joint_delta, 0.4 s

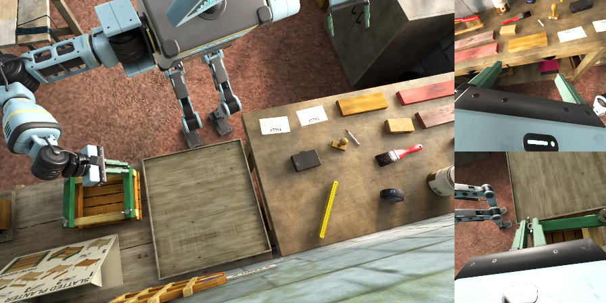R joints 131 100 -96 111 -53 76 -72, 389 -424 130, 14 63 -76, 98 -21 1, 12. L joints -6 29 91 137 98 -88 133, 254 521 183, 81 -11 -58, -39 -84 -39, 110. Torso joints 312. Base. Camera 730 -250 964, -28 17 -94, 44 90 3

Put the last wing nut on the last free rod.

R489524501528479454554488 L500501500502499500503500 B500500500
